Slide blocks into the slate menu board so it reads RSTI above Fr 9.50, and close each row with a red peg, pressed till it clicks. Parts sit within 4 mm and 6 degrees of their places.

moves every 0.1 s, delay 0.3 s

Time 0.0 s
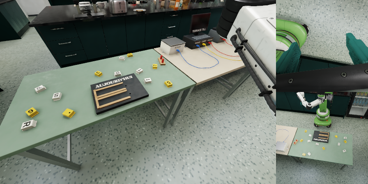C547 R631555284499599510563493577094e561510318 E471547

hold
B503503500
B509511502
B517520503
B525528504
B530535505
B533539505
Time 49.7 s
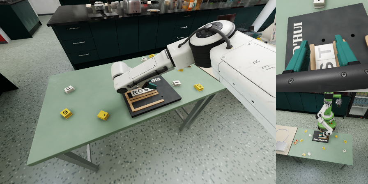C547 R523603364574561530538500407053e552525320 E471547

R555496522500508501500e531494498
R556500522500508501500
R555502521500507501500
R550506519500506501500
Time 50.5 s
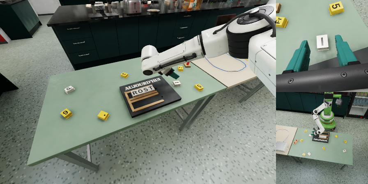C547 R565600380576563515519500402053e575524318 E471547

R501521500
R500512500
R499504500
hold
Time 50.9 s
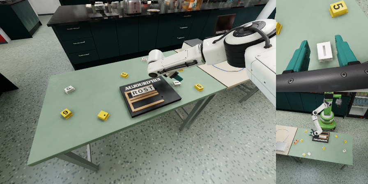C547 R568610381576563513517500401053e575531319 E471547

hold
hold
R504508500
R506517500
R505521500
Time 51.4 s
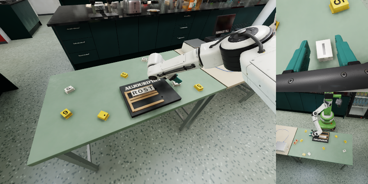C547 R568611381576563513517500402053e575532319 E471547

R502517501
R500510500
R500503500
hold
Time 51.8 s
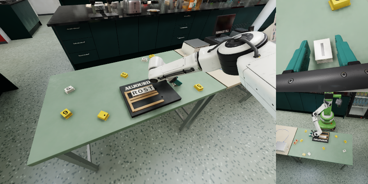C547 R570619381576563513517500401053e574538318 E471547

R500500500500500500473
hold
hold
hold
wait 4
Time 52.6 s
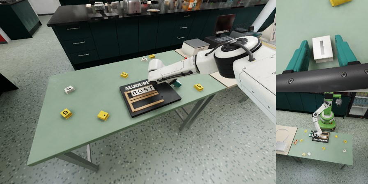C547 R570620382576563513517500402053e574539318 E471547

hold
hold
hold
hold
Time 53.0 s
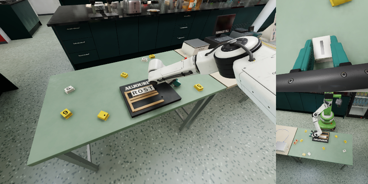C547 R570620382576563513517500402035e574539318 E471547

R500488499
R500475499
R500462500500499501500e510471500
R497458500499496503500e514466497
R492464499498489507500e523466493
R487477496496481511500e530468489
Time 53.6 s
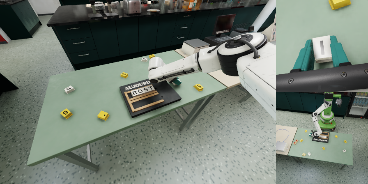C547 R570613381576563514518500402035e577532318 E471547

R481489494494473514500
R477496493493469514500
R476500493492466512500
R475500492493464509500e527488485
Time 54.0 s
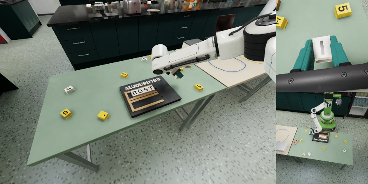C547 R564600380560575528543499410035e588518314 E471547

R475500491495463505500
R474500491498463502500
R475500492501463500500
R475500492505463499500
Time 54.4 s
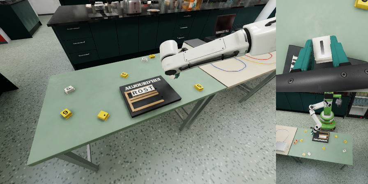C547 R555599377534584542578500437035e600513308 E471547

R475501492510464499500
R475501492514465500500
R477501492516467502500
R478504492516471503500
